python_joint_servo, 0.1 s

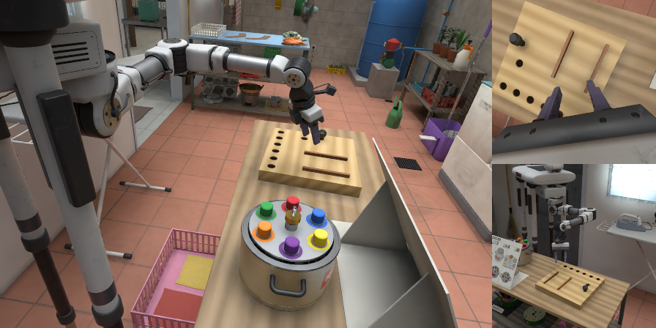R joints -25 95 89 100 103 74 -48, 789 -256 151, 37 -18 -91, -48 -88 -2, 49. Torso joints 636. Base. Camera -50 -595 570, 70 48 -52, 60 -80 7
arm.servo_j([-0.443, 1.666, 1.553, 1.746, 1.797, 1.299, -0.842])
arm.gripper.move(0.049)
torso.move(0.636)
base.move(0.000, 0.000, 0.000)

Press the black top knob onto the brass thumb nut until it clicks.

arm.servo_j([-0.426, 1.646, 1.571, 1.607, 1.830, 1.251, -0.790])
